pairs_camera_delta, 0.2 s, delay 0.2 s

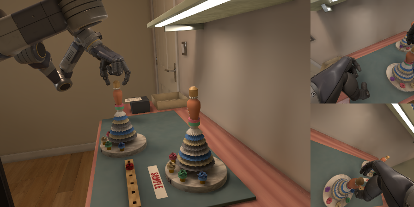R -146 -82 812, 7 96 27, 98 -1 -21, 49, tips 15 15 124, 23 79 125, 6 79 125, -10 40 66, -21 39 59. L -200 -123 1024, 13 99 -7, -98 12 -16, 22, tips 17 -21 107, 17 -72 108, 6 -44 74, -10 -40 66, -21 -39 60. Base. Camera 1245, -7 -96 -27

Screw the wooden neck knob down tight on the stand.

R: position x=+0 y=+0 z=+0 rotation rx=-0.1 ry=-0.1 rz=+0.0 grip=-7 thumb thumb_x=+0 thumb_y=+4 thumb_z=+0 index index_x=+0 index_y=-3 index_z=+0 middle middle_x=+0 middle_y=-3 middle_z=+0 ring ring_x=+0 ring_y=+0 ring_z=+0 little little_x=+0 little_y=+0 little_z=+0 | L: position x=+0 y=+0 z=+0 grip=+1 thumb thumb_x=+0 thumb_y=+0 thumb_z=+0 index index_x=+0 index_y=+0 index_z=+0 middle middle_x=+0 middle_y=+0 middle_z=+0 ring ring_x=+0 ring_y=+0 ring_z=+0 little little_x=+0 little_y=+0 little_z=+0
